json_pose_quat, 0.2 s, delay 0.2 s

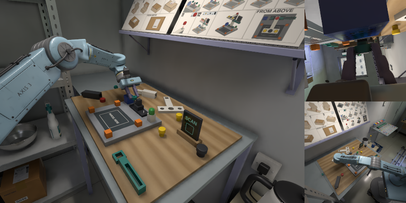R 654 -121 92, -48 -56 -67, 76 -65 0, 25. Camera 43 -358 392, 87 19 -44, 24 -97 5
{"arm": {"position": [0.654, -0.121, 0.092], "rotation": [0.169, 0.831, 0.382, -0.367], "gripper": 0.025}}

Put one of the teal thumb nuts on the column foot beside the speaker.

{"arm": {"position": [0.653, -0.122, 0.075], "gripper": 0.000}}
